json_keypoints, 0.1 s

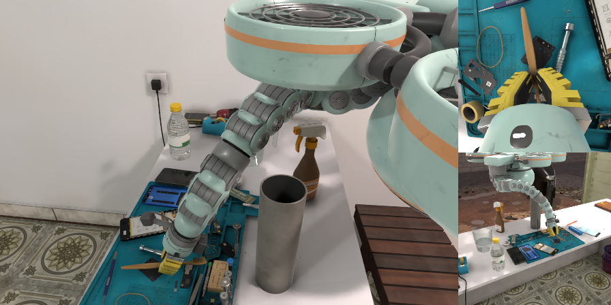R 244 500 43, 16 40 -90, 93 -37 0, 6. Camera -263 555 673, 77 -32 -55, -39 -92 -1
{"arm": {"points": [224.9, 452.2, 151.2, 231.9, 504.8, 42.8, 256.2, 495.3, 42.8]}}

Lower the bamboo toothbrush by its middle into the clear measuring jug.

{"arm": {"points": [226.8, 446.3, 155.3, 242.2, 497.0, 46.9, 263.9, 484.3, 46.9]}}
